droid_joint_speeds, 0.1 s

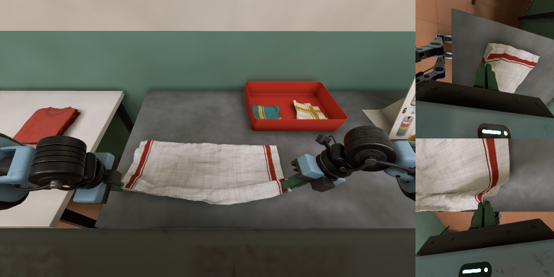R joints 85 73 -80 132 -93 65 59, 343 -236 107, 0 38 -92, -6 -92 -38, 2. L joints 95 67 -91 142 -116 84 -14, 338 260 110, 17 1 -99, 99 0 17, 2. Torso joints 453. Base. Head 0 52. Camera 161 0 561, 62 0 -79, 0 -100 0

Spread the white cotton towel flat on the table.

[-0.20, 0.03, -0.12, 0.11, -0.32, -0.16, -0.05, 1.00, -0.24, 0.05, -0.14, 0.07, -0.36, -0.12, 0.09, 0.95, 0.000, 0.000, 0.000, 0.00, 0.00, 0.00]
